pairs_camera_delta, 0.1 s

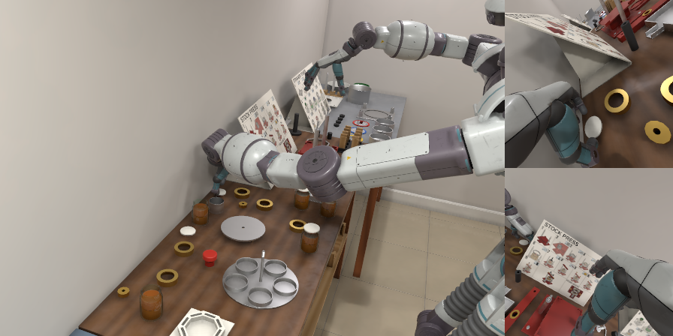R 288 -313 1900, -7 90 44, -94 -20 27, 119, tips 21 -14 152, 30 130 154, 6 130 155. L -122 73 1756, -23 86 45, -18 42 -89, 36, tips 22 -19 141, 23 -97 142, 8 -54 92. Base. Camera 862, 7 -90 -43

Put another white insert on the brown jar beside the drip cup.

R: position x=+0 y=+0 z=+0 thumb thumb_x=+0 thumb_y=+0 thumb_z=+0 index index_x=+0 index_y=+0 index_z=+0 middle middle_x=+0 middle_y=+0 middle_z=+0 | L: position x=+0 y=+5 z=+2 grip=-1 thumb thumb_x=+0 thumb_y=-1 thumb_z=+0 index index_x=+0 index_y=+0 index_z=+0 middle middle_x=+0 middle_y=+0 middle_z=+0 | base forward=+0 left=+0 turn_left=+0.0
